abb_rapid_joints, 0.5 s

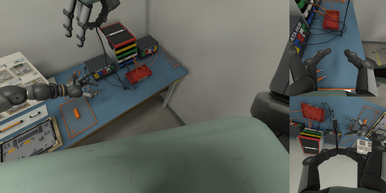R joints 141 7 -104 89 -68 38 47, 512 76 469, 22 20 -95, -68 73 -1, 0, tips 0 -9 130, 23 88 140, 0 5 132, -23 88 140. L joints 92 77 -120 115 -17 18 152, 503 207 142, 31 -76 -57, -92 -38 0, 34, tips 0 26 145, 23 -102 129, 0 -25 147, -23 -103 129. Torso joints 790. Base. Camera 119 -10 658, 47 -9 -88, -19 -98 0
T_ROB_R: MoveAbsJ [140.5,7.4,-103.9,89.2,-67.6,38.1,46.9], vmax, fine, tool0;
T_ROB_R: g_MoveTo 0.0;
T_ROB_R: Set_thumb [0.0,-9.0,129.6];
T_ROB_R: Set_index [23.0,88.4,140.0];
T_ROB_R: Set_middle [0.0,5.1,131.7];
T_ROB_R: Set_ring [-23.0,87.7,139.6];
T_ROB_L: MoveAbsJ [92.2,76.6,-119.8,115.5,-17.0,17.8,151.8], vmax, fine, tool0;
T_ROB_L: g_MoveTo 33.8;
T_ROB_L: Set_thumb [0.0,26.5,145.0];
T_ROB_L: Set_index [23.0,-102.2,129.3];
T_ROB_L: Set_middle [0.0,-25.0,146.7];
T_ROB_L: Set_ring [-23.0,-102.8,129.0];
Set_torso [790.2];
Set_base [0.0,0.0,0.0];

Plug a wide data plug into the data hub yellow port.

T_ROB_R: MoveAbsJ [142.9,6.3,-104.5,85.8,-68.9,41.5,44.5], vmax, fine, tool0;
T_ROB_R: Set_thumb [0.0,-5.9,127.4];
T_ROB_R: Set_index [23.0,88.4,139.7];
T_ROB_R: Set_middle [0.0,-0.7,128.4];
T_ROB_R: Set_ring [-23.0,87.1,140.0];
T_ROB_L: MoveAbsJ [89.5,72.1,-119.2,114.5,-14.1,14.7,153.3], vmax, fine, tool0;
T_ROB_L: g_MoveTo 33.5;
T_ROB_L: Set_thumb [0.0,26.6,144.9];
T_ROB_L: Set_index [23.0,-102.3,129.1];
T_ROB_L: Set_middle [0.0,-25.1,146.6];
T_ROB_L: Set_ring [-23.0,-102.3,129.9];
Set_base [0.1,0.1,0.0];
